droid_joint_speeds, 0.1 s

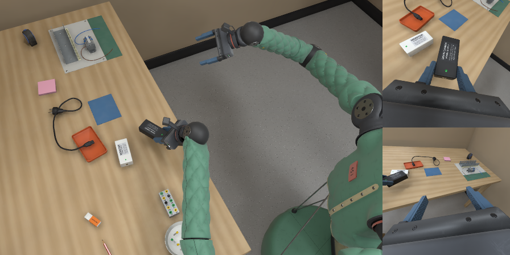R joints 26 62 0 127 -127 72 4, 727 -461 257, 89 11 -45, 30 -88 37, 94. L joints 77 21 -77 105 -140 74 58, 831 -147 98, 67 -31 -68, -42 -91 0, 49. Torso joints 515. Camera 646 519 1205, 6 -54 -84, -99 -15 3

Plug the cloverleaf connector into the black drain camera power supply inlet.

[0.68, -0.35, -0.71, -0.24, -0.28, 0.52, -0.03, 0.17, 0.05, 0.34, 0.10, -0.09, 0.56, -0.55, -0.79, 0.64, -0.002]
